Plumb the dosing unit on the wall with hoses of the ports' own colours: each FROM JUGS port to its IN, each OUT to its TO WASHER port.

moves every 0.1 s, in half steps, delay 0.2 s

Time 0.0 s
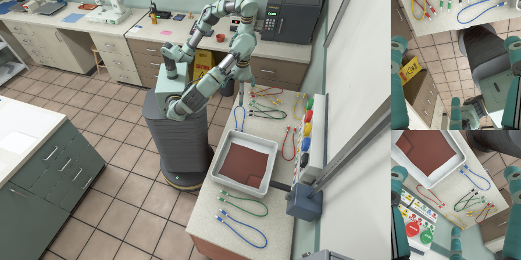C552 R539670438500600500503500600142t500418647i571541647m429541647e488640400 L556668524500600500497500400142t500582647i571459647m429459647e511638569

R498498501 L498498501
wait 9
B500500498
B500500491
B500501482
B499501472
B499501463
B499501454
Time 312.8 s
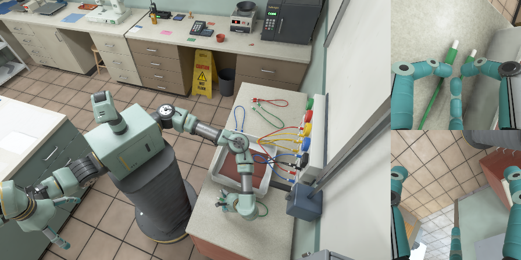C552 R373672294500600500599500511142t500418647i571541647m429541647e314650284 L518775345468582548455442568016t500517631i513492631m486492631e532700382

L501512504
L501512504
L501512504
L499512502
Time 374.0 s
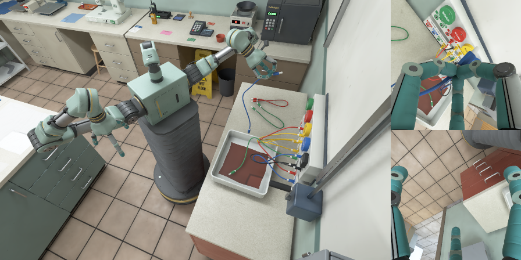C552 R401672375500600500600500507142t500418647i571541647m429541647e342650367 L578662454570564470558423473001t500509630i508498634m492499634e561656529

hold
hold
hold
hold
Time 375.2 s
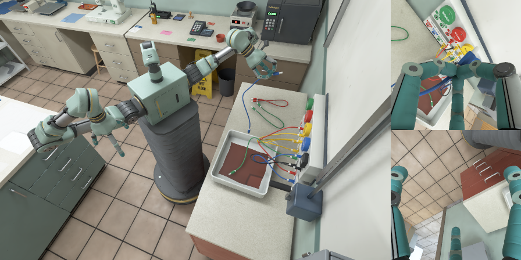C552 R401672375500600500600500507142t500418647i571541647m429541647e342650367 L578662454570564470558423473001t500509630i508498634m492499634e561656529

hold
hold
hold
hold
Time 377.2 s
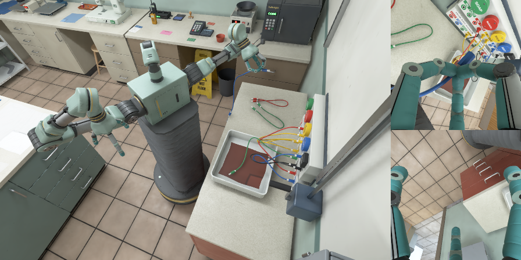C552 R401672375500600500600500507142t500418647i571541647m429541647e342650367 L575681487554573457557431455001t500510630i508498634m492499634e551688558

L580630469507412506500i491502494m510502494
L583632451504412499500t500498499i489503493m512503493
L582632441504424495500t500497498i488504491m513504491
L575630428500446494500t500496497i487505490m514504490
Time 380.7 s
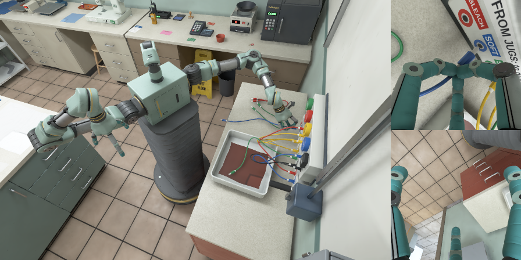C552 R401672375500600500600500507142t500418647i571541647m429541647e342650367 L623756444552582474573442463001t500510631i508498635m492500634e569686523

L512496495
L511492497
L509490496
L509490498t500496498
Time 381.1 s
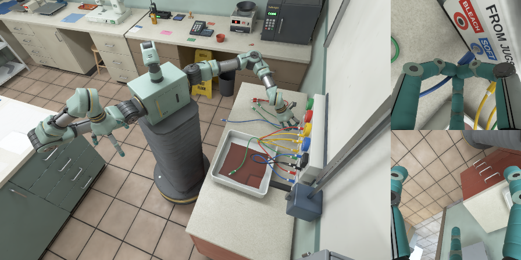C552 R401672375500600500600500507142t500418647i571541647m429541647e342650367 L625756443551582474573442463001t500510631i508498635m492499634e570686521

L507492498i487505490m515505490
Lt500495497i485506489m516506489
Lt500495496i485506488m516506488
hold
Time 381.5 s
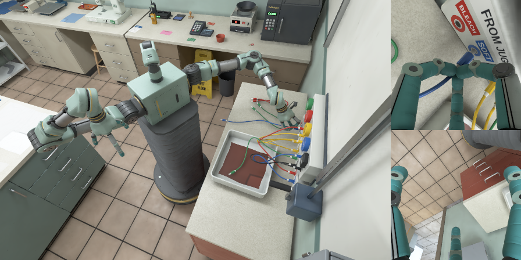C552 R400672375500600500600500507142t500418647i571541647m429541647e342650367 L626755442551582474573442463001t500509631i508498635m492499635e570686520

hold
L509496498497500489500
L513496498494500479500
L518496495490500470500t500495497
L516496494486500469500
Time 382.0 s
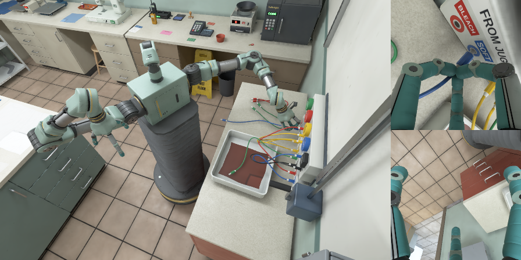C552 R400672375500600500600500507142t500418647i571541647m429541647e342650367 L626755442553580473572441464001t500509631i508498635m492499635e570686520

L521494494489500474500
L523494492491500481500
L528494489495500488500t500496497m517508488
L531494488
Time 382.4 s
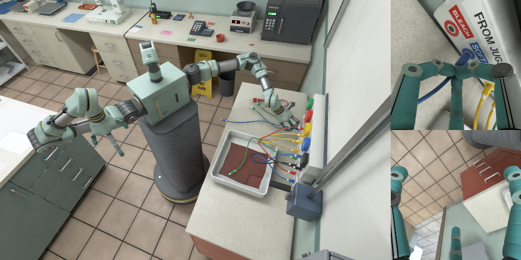C552 R400672375501600500600500507142t500418647i571541647m429541647e342650367 L628755442564570469562429467001t500507630i508496635m492497635e570688522

hold
hold
hold
hold
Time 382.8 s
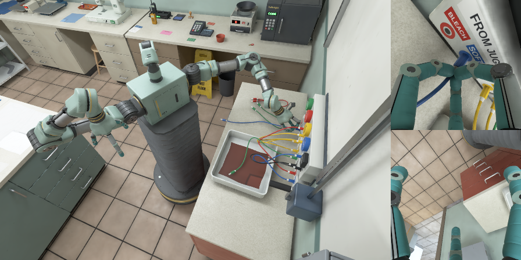C552 R400672375500600500600500507142t500418647i571541647m429541647e342650367 L629755441566568468560427468001t500506630i509494635m492495635e570689521

Li484510488
hold
hold
L504502501500500500500
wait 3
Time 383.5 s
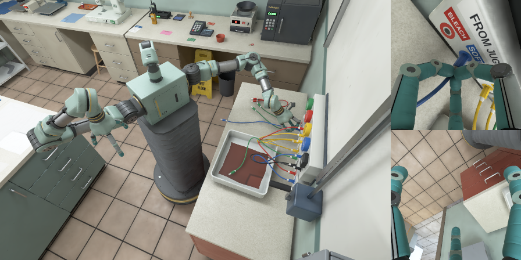C552 R400672375501600500600499507142t500418647i571541647m429541647e342650367 L629755441566568468560427468001t500506630i509494635m492495635e570689521

hold
L499498502
L493498504
L493498504
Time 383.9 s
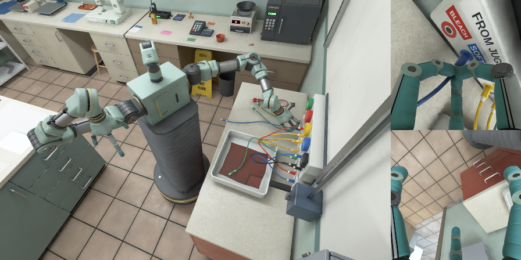C552 R400672375500600500600500507142t500418647i571541647m429541647e342650367 L629755441565569468561427468001t500507630i509496634m492497635e570689522

L493498504
hold
Lt500496497i486505489m515505489
Lt500496498i487505491m514505491
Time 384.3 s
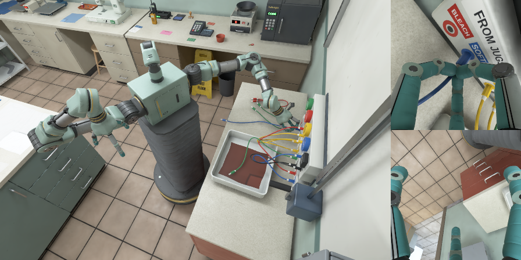C552 R401672375500600500600500507142t500418647i571541647m429541647e342650367 L628756441566569468560427468001t500509631i508498635m493499635e569689523

Lt500496497i486505490m515505490
L498498501t500497498i488504491m513504491
Lt500503499i497499494m503499494
Lt500509501i506493497m493493497
Lt500511502i510491498m489490498
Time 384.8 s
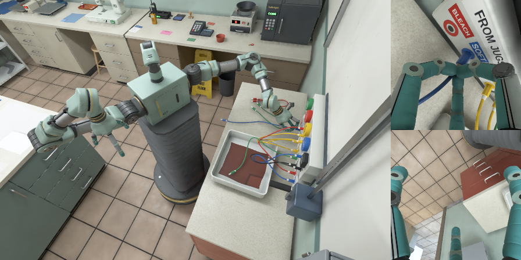C552 R401672375500600500600500507142t500418647i571541647m429541647e342650367 L628756441566568468560427468001t500509631i508499635m492500635e569689523

Li510491500m489489500
Li506495501m493494501
L500496500i502498501m498498501
hold
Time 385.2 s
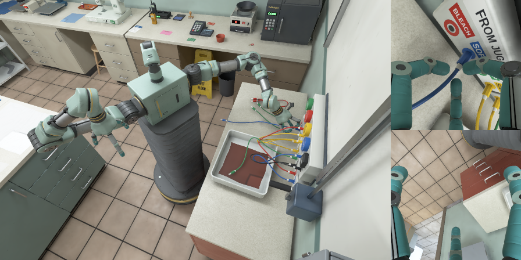C552 R401672375500600500600500507142t500418647i571541647m429541647e342650367 L628756442566569468560427468024t500520633i517490632m482490632e569689523

Li500501500
L500498500
L500496500
L502496501
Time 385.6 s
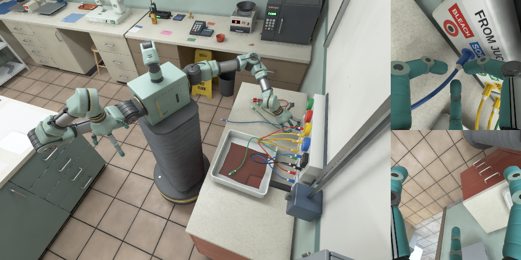C552 R401672375500600500600500507142t500418647i571541647m429541647e342650367 L628756441566569468560427468026t500521633i518490633m482489633e569689523

L499494502
L498492501
L493486504
L486478506
L478468512
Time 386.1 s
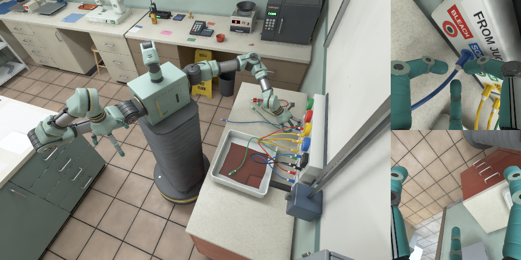C552 R401672375500600500600500507142t500418647i571541647m429541647e342650367 L628756441566568468560427468026t500521633i518490633m482489633e569689523

L470456516
L461446518
L455434520
L452436521
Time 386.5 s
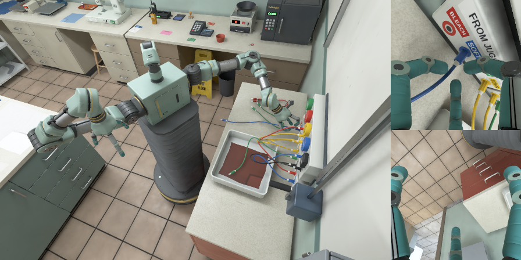C552 R401672375500600500600500507142t500418647i571541647m429541647e342650367 L626752443566568468560427468026t500521633i518490633m482489633e569688526

L459442519
L471458514
L483476508
hold
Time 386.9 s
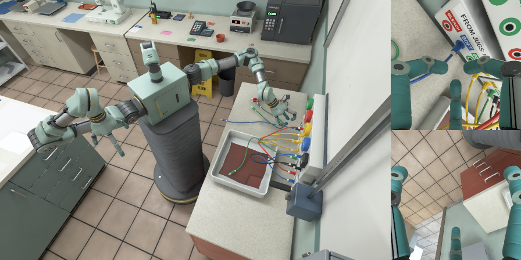C552 R401672375500600500600500507142t500418647i571541647m429541647e342650367 L619742446566568468560427468026t500521633i518490633m482489633e566686532

hold
hold
hold
hold
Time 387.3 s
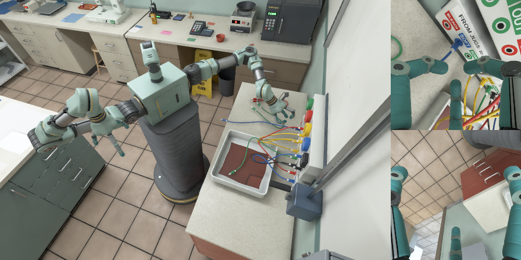C552 R401672375500600500600500507142t500418647i571541647m429541647e342650367 L617739446566568468560427468026t500521633i518490633m482489633e566686533

hold
L488502507496494505500
L478506512492486514500
L459516519486472527500
L442524527479458537500
L426530532473440550500
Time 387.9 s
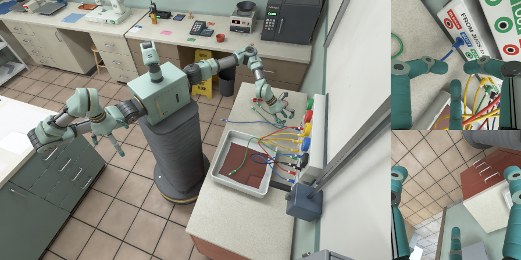C552 R401672375500600500600500507142t500418647i571541647m429541647e342650367 L615740447565570469563428470026t500521633i518490633m482489633e566686534

L413536539470428558500
L409532540471418562500
L409528542474412561500
L407520541478408560500e498490501
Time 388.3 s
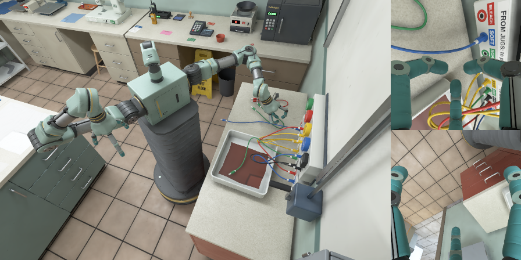C552 R401672375500600500600500507142t500418647i571541647m429541647e342650367 L607744451556579474580441495026t500521633i518490633m482489633e565686535

L406516543485404558500e498486499
L404512543490402555500
L404510543495400553500
L404508543502398549500
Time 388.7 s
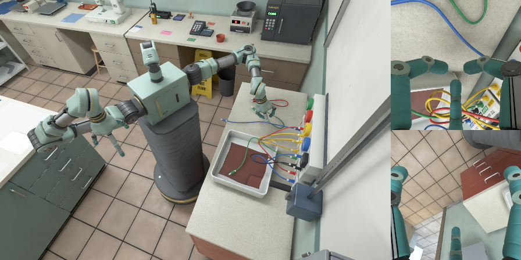C552 R401672375500600500600500507142t500418647i571541647m429541647e342650367 L590750458534593486584476549026t500521633i518490633m482489633e564685537

L404506545507398546500
L404506545515396542500
L404506543518396539500
L404508543525396536500
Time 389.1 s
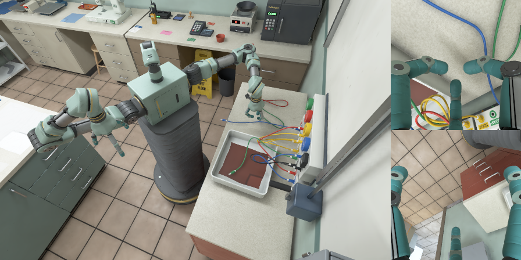C552 R401672375500600500600500507142t500418647i571541647m429541647e342650367 L574752465512599498549496587026t500521633i518490633m482489633e564684537

L404510543530398534500
L406516543537398532500
L409524542542400527500e505496483
L413536539549402525500
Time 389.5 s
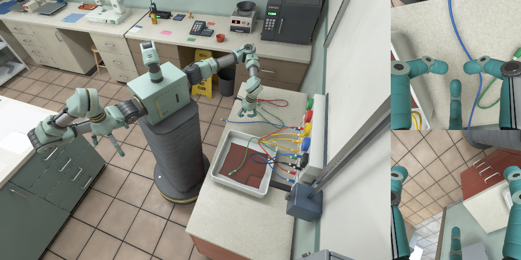C552 R401672375500600500600500507142t500418647i571541647m429541647e342650367 L558753472489599509495490599026t500521633i518490633m482489633e564684537

L420546537552406522500e512510474
L432556532551414517500e513520470
L444562527548426514500e515526471
L459560519537444509500e508526473
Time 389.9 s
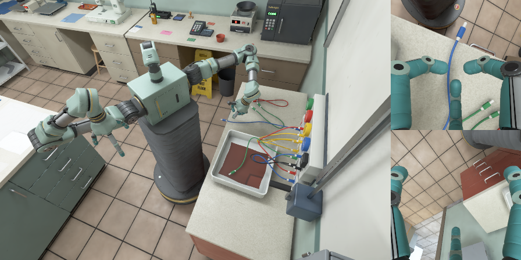C552 R400672375500600500600500507142t500418647i571541647m429541647e342650367 L543758479466592521449463578026t500521633i518490633m482489633e565684534

L471554514527462508500e506530479
L483540508515478504500
L493526504508488502500
L498514501
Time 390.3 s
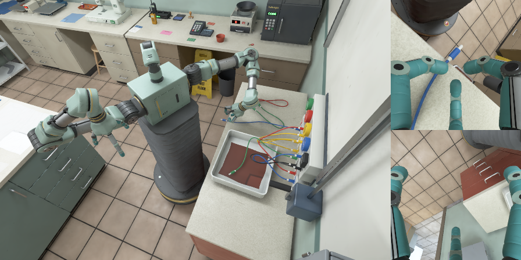C552 R401672375500600500600500507142t500418647i571541647m429541647e342650367 L535768483452583527430445545026t500521633i518490633m482489633e567688530

hold
hold
hold
hold
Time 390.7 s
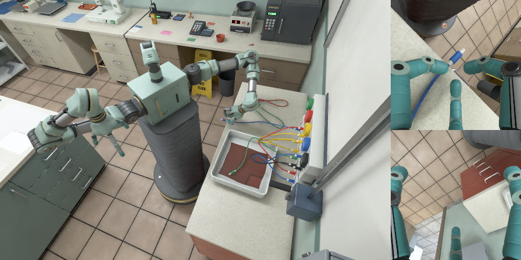C552 R401672375500600500600500507142t500418647i571541647m429541647e342650367 L534772483449582527428442539026t500521633i518490633m482489633e567690529

L497500503
L496502505
L494506507
L494508507
L494510507
L493510508
